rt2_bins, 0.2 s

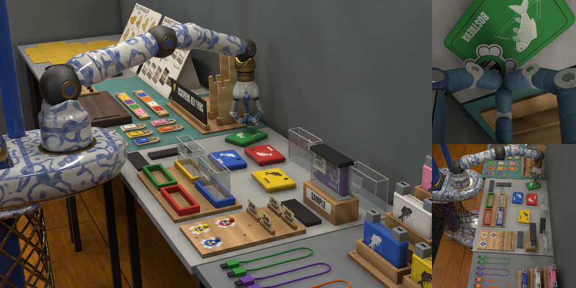R 688 162 50, 0 0 -100, -59 81 0, 6, tips 0 -12 132, 8 4 133, -11 6 132. Base. Camera -216 -1772 780, 35 87 -35, 92 -39 -4

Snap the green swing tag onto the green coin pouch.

0 127 128 121 126 128 122 255 128 128 128 128 128 128 128 128 128 128 128 128
